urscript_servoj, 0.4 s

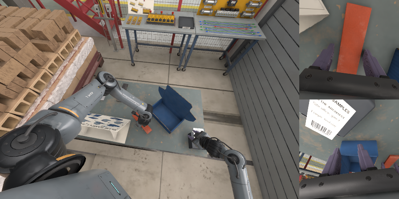R joints 29 31 -44 91 -61 -34 22, 501 -95 134, 26 41 -87, -97 13 -22, 40. L joints 63 34 -116 93 -61 -34 53, 349 264 17, 4 26 -97, 99 -14 0, 68. Torso joints 628. Base. Head 41 62. Camera 208 42 892, 35 31 -88, 66 -75 0
servoj([0.5085, 0.5384, -0.7643, 1.5849, -1.0587, -0.5887, 0.3871]) # right
rq_move(146) # right
servoj([1.0920, 0.6010, -2.0312, 1.6237, -1.0700, -0.5977, 0.9302]) # left
rq_move(71) # left
set_torso([0.628])
set_base([0.000, 0.000, 0.0000])
set_head([0.7201, 1.0811])

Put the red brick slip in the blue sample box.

servoj([0.5083, 0.5382, -0.7647, 1.5846, -1.0575, -0.5893, 0.3871]) # right
servoj([1.0894, 0.5964, -2.0305, 1.6198, -1.0699, -0.5981, 0.9315]) # left
rq_move(179) # left
